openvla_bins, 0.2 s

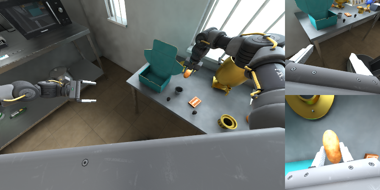R 363 -176 762, 5 47 88, 82 48 -31, 41. L -305 -19 596, 84 4 54, 19 91 -36, 110. Base. Camera 1429, 0 -53 -85

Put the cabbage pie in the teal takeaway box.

130 129 125 128 127 126 95 128 128 128 128 128 128 255 128 128 128
